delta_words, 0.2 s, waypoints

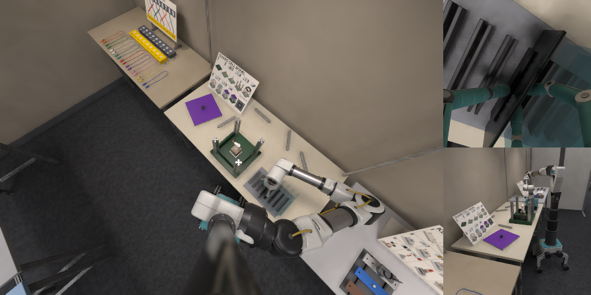R 304 1100 126, 11 99 -11, 68 -16 -72, 21, tips 0 -17 199, 15 9 200, -15 8 199. Base. Head 24 69. Camera 1994, 0 93 36, 100 0 0

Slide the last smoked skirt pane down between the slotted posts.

R left 1 tipaway 0 close 5t500504500i496497500m504498500
